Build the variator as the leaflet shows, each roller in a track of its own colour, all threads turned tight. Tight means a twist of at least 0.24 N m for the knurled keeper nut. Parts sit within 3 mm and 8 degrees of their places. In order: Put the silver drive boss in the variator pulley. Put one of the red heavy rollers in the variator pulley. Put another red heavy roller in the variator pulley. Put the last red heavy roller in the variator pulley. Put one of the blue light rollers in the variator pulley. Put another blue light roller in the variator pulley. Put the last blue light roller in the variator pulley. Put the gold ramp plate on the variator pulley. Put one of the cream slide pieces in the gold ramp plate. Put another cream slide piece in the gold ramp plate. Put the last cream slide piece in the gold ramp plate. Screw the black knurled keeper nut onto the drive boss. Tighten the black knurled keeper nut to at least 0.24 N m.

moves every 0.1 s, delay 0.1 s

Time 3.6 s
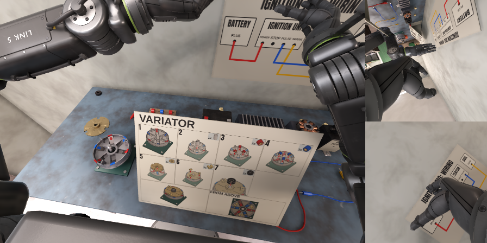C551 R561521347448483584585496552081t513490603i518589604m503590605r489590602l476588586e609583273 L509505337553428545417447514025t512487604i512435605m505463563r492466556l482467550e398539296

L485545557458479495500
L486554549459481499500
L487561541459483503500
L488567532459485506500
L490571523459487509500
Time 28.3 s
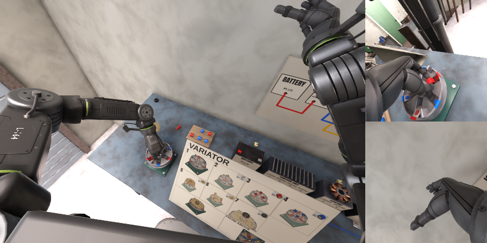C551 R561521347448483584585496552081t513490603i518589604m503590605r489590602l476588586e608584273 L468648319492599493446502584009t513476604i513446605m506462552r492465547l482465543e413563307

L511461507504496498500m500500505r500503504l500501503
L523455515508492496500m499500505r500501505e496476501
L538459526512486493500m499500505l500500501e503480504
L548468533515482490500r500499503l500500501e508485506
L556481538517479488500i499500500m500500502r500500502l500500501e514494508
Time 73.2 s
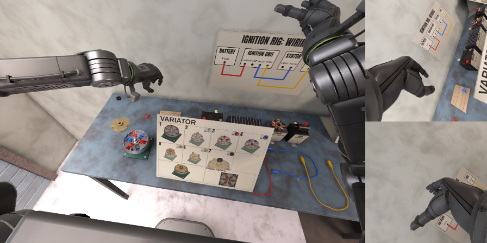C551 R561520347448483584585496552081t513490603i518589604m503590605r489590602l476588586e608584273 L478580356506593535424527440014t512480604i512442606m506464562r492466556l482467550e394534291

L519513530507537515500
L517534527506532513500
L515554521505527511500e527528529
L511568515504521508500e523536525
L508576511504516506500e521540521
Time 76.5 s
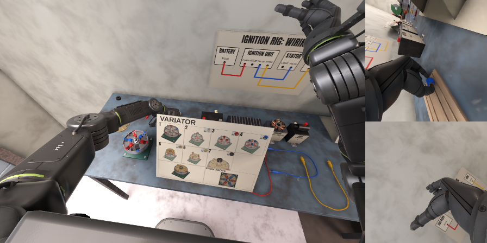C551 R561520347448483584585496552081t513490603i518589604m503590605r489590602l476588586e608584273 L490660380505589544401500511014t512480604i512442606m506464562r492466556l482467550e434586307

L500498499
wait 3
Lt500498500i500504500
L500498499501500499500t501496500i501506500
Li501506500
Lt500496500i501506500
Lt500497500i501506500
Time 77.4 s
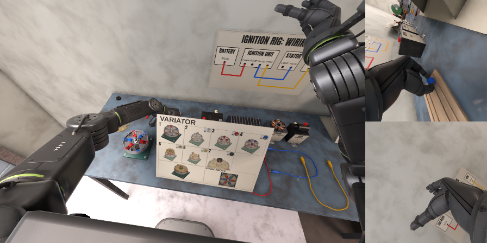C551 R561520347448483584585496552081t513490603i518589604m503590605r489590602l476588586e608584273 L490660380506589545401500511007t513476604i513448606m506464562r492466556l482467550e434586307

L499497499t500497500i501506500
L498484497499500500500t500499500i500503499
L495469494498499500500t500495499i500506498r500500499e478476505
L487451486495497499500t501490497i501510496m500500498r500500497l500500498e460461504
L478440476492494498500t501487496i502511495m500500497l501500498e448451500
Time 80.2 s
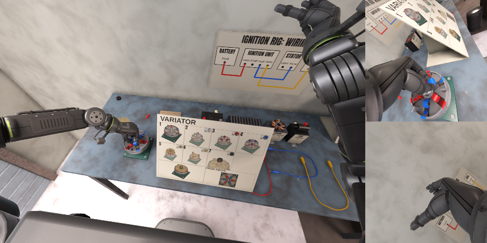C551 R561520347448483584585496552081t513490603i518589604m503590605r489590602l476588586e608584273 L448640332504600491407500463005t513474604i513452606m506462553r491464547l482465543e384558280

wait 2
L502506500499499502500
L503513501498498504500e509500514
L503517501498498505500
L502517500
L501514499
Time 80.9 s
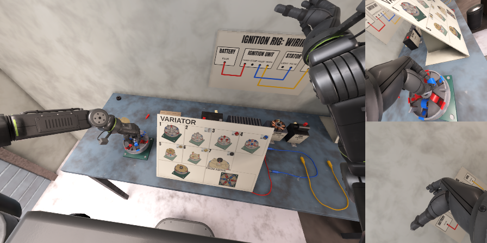C551 R561520347448483584585496552081t513490603i518589604m503590605r489590602l476588586e608584273 L448644333501599489408496462005t513474604i513452606m506462553r491464547l482465543e387559283

L500511499
L500507498
hold
hold
hold
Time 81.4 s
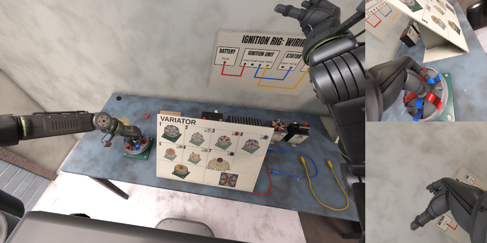C551 R561520347448483584585496552081t513490603i518589604m503590605r489590602l476588586e608584273 L448647333500599489408495461005t513475604i513452606m506462553r491464547l482465543e388560284

hold
Lt501493498i501506498
L500498499t500499500i500501500
Lt500501500i500499500
Lt500502500i500499500
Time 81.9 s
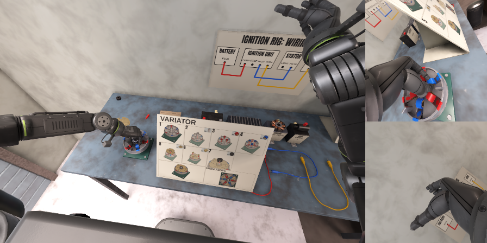C551 R561520347448483584585496552081t513490603i518589604m503590605r489590602l476588586e608584273 L448647333500599489408495461006t512475605i513451606m506462553r491464547l482465543e387560284

Lt500502500i500498500
L501497499t500503500i499497500
L501486499t500508500i499489500m500500503r500500501l500501503
L499473500501499500500t500512500i499485499m500500504r500502505
L493462507504491501500t500509500m500502505l501502505
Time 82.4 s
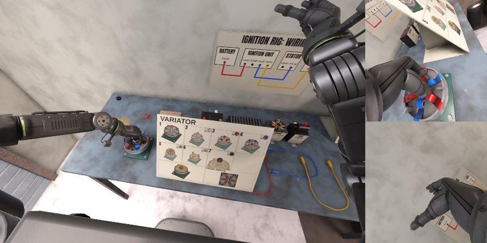C551 R561520347448483584585496552081t513490603i518589604m503590605r489590602l476588586e608584273 L448645333499599489408495461015t512481605i512444606m506463554r491465548l482465544e387558283

L485457515509482502500t500504500m500501505r500501503l500500503
L477462524512473502500m500500505r500500502l500500502
L472471530515467501500r500500502l500500501
L469480534514463500500l500500501
L468487536513462499500m499500501r500500502l500500501
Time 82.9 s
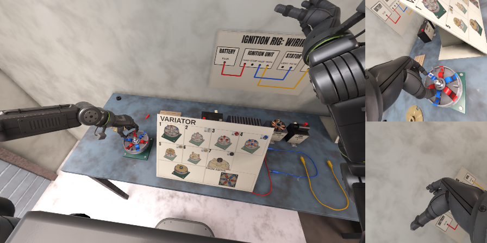C551 R561520347448483584585496552081t513490603i518589604m503590605r489590602l476588586e608584273 L441631341498600502423500436026t512488605i512434605m506463561r491466553l482466548e381553275

L467491537511461498500r500500502
L467495538509460497500m500500501
L466501540506459497500l501500501
L465509541503458496500e511509520
L465520541500458496500
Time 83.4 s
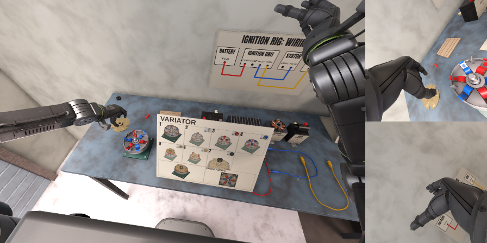C551 R561520347448483584585496552081t513490603i518589604m503590605r489590602l476588586e608584273 L429629355497599512462510408026t512488605i512434605m505463562r492466555l482466549e381555274

L465530541497459495500l500501500
L467542539495461496500
L470551536493463496500l500501500
L476551528493470497500
L482546520494477498500
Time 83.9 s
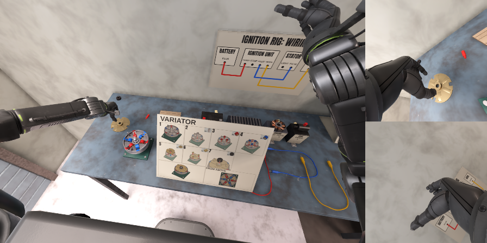C551 R561520347448483584585496552081t513490603i518589604m503590605r489590602l476588586e608584273 L414643372499600504520504402026t512487605i512434605m505463563r492466556l482467550e392564289

L489535511
L495524505498493500500
L498514501499497501500
L500507499
hold
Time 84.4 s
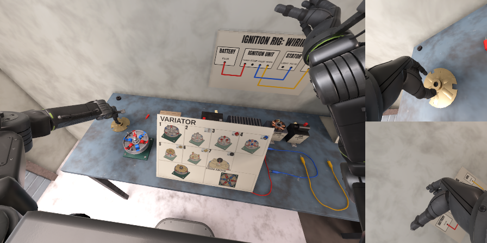C551 R561520347448483584585496552081t513490603i518589604m503590605r489590602l476588586e608584273 L410655376500600500535500406026t512487605i512434605m505463563r492466556l482467550e398570294

hold
hold
hold
L500508499500499500500e507503505
L500517500501497500500e512509507
L501521500
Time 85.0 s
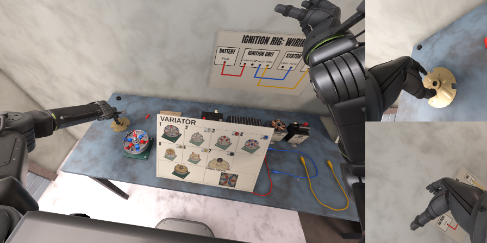C551 R561520347448483584585496552081t513490603i518589604m503590605r489590602l476588586e608584273 L410656376500600500535500406026t512487605i512434605m505463563r492466556l482467550e399570294

L501520500
L501515499
L500510499
hold
L500502498
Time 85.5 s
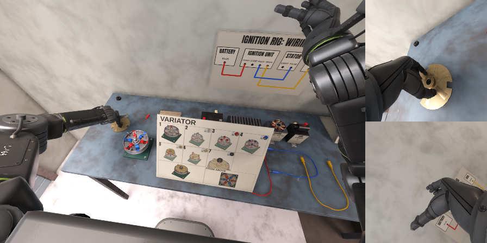C551 R561521347448483584585496552081t513490603i518589604m503590605r489590602l476588586e608584273 L410664377500600500538500407026t512488605i512434605m505463563r492466556l482467550e403574296

L501502498500500500500t500499500
hold
hold
hold
L500500499t500495500i500505500
L500499499
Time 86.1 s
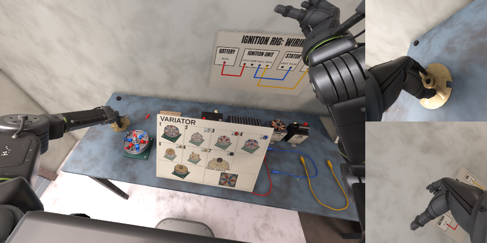C551 R561521347448483584585496552081t513490603i518589604m503590605r489590602l476588586e608584273 L410664377500600500538500407025t512487604i512435605m505463563r492466556l482467550e403574297

hold
Lt500495500i500504500
Lt500495500i500504500
Li500504500
Lt500495500i500504500
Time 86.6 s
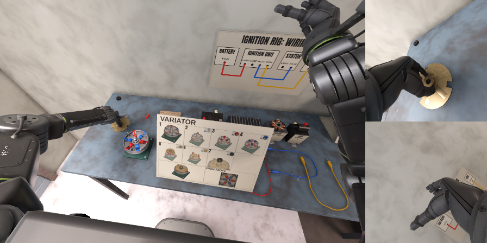C551 R561521347448483584585496552081t513490603i518589604m503590605r489590602l476588586e608584273 L410664377500600500538500407016t512481605i512441605m506463562r492466556l482467550e403574296

Lt500495500i500499500
Lt501496499i501503499
Lt501488497i502512497m500500498r500500498l500500499
Lt502481494i503521494m500500497l501500498
L501497499t502478493i503522493r500500497
L502485497501502500500t502478493m500500497l501499498
L504469495501504501500i504521493m500500497r500500498l501500498
L508450489503510501500r500500498l500500498
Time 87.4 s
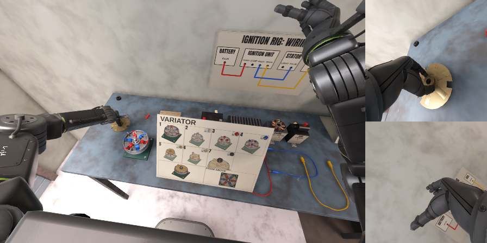C551 R561521347448483584585496552081t513490603i518589604m503590605r489590602l476588586e608584272 L410661376500600501536501407013t513479604i512443605m506463558r492466552l483467547e400572295

L514436483504516501500m500500497r500500498l500500498
L520428476506523502500e462461469
L525427470506529503500m500500498r500500498l500500498
L531434465506534503500m500500498r500500498l500499498
L535445461504539503500
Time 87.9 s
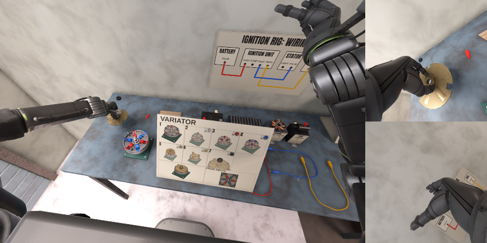C551 R561520347448483584585496552081t513490603i518589604m503590605r489590602l476588586e609584273 L417637369498600507511508401013t512479604i515443605m506463555r492467550l482467545e389561286

L537461459502542503500
L538476458500543504500t504478493m500499498r500499499l500499499
L538490458498544503500
L538499459497544502500
L538507460495543501500
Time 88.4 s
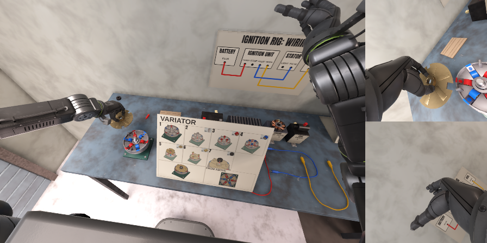C551 R561520347448483584585496552081t513490603i518589604m503590605r489590602l476588586e608584273 L432626353498600510451507413014t513479605i515443605m506462552r492466548l482465543e381553273

L537513461493542500500r500499499e505494512
L533519466492537500500e509499517
L527523472493530499500e511503520
L518522482495520499500
L510519489t504477492r499499500
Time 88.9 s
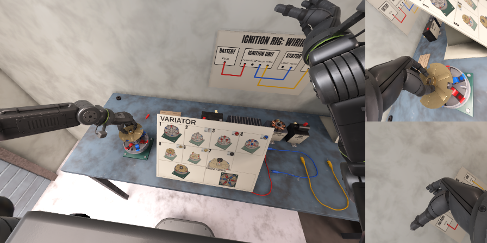C551 R561520347448483584585496552081t513490603i518589604m503590605r489590602l476588586e608584273 L444633340500600501417500444014t513479605i515443605m506462552r492465547l482465543e383553278

L504511495499505500500
hold
L501501498500501500500
hold
hold
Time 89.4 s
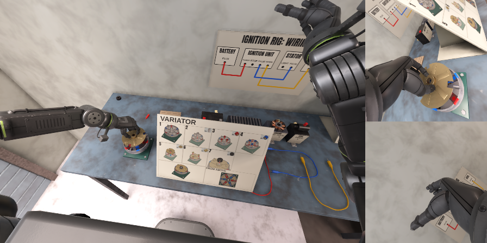C551 R561520347448483584585496552081t513490603i518589604m503590605r489590602l476588586e608584273 L445637339500600500415500448013t514478604i515443605m506462552r491464547l482465543e384554279

hold
L500503499502497500500
L500508498503496500500
L500512498503496500500
L501514498
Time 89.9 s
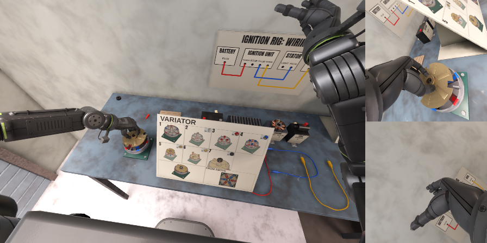C551 R561520347448483584585496552081t513490603i518589604m503590605r489590602l476588586e608584273 L445638339500600502416501446013t514478604i515443605m506462552r491464547l482465543e384555279

L501513498
L501511499
hold
L501504499
hold
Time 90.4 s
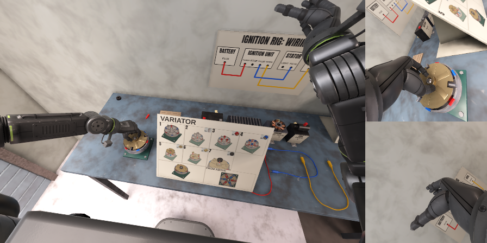C551 R561520347448483584585496552081t513490603i518589604m503590605r489590602l476588586e608584273 L445643339500600503417502445013t515479604i515443605m506462552r491464547l482465543e385556281

hold
hold
L501499499
L501500499500501500500
hold
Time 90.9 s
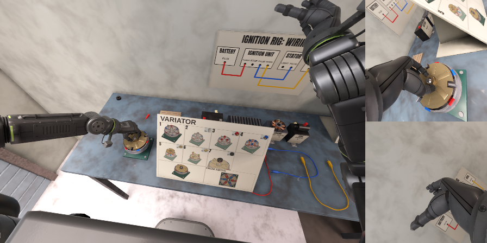C551 R561520347448483584585496552081t513490603i518589604m503590605r489590602l476588586e608584273 L445643339500600503417502445013t515479604i515443605m506462552r491464547l482465543e385557281

L501501499
hold
hold
hold
hold
Lt501489497i500511497
